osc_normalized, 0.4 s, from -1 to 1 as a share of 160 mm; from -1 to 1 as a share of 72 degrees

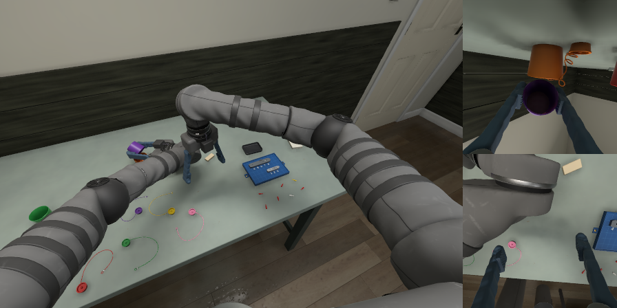R 534 0 137, 0 0 -100, 48 -88 0, 124. L 731 269 79, 43 87 -22, -89 46 7, 47. Camera 99 -14 648, 68 -12 -72, -17 -98 0

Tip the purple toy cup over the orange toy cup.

[0.000, 0.000, 0.000, 0.000, 0.000, 0.000, -1.00, 0.000, 0.000, 0.000, 0.000, 0.000, 0.000, 0.37]
